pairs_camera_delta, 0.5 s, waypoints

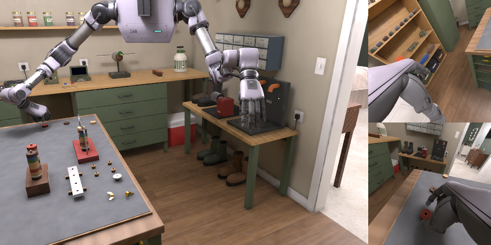R -794 -14 1508, -17 71 69, 95 -7 30, 22, tips 15 21 125, 23 72 126, 5 43 74, -11 40 66, -27 38 59. L 213 -13 953, 0 93 36, 5 -36 93, 96, tips 15 12 123, 26 -105 124, 5 -106 125, -16 -106 122, -40 -102 103. Base. Camera 584, 0 -93 -36

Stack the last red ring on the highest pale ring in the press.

R: position x=+8 y=+18 z=+8 rotation rx=+0.1 ry=-0.1 rz=+0.0 thumb thumb_x=+0 thumb_y=-1 thumb_z=+0 index index_x=+0 index_y=+0 index_z=+0 middle middle_x=+0 middle_y=+0 middle_z=+0 ring ring_x=+0 ring_y=+0 ring_z=+0 little little_x=+0 little_y=+0 little_z=+0 | L: position x=+0 y=+0 z=+0 | base forward=+0 left=+0 turn_left=+0.0
